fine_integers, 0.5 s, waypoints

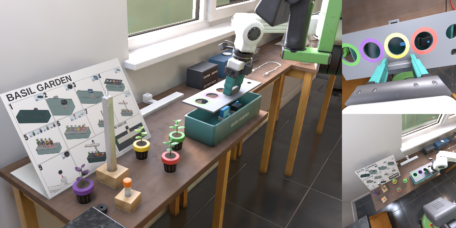R 637 -163 153, 17 -5 -98, -28 -96 0, 59. Base. Camera 423 976 604, 33 -83 -44, -93 -38 2
63723,-16269,15277,30741,-4463,2772,5945,0,0,0

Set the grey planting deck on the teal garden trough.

62845,-16026,13172,30700,-4592,2786,4741,14,-53,6
